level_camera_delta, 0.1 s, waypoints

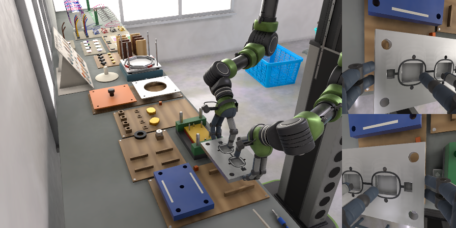R 163 622 832, -6 93 -37, -38 32 87, 67, tips 0 -40 145, 12 44 147, -12 44 147. L 205 618 707, -29 93 23, -28 -31 91, 66, tips 0 40 145, 12 -43 147, -12 -43 147. Base. Camera 737, -1 52 85, 100 3 0

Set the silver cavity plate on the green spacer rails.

R475474563499499500482t500500500i500466494m500467493 L472478575503503501483t500500500i500531494m500533493 B500500500
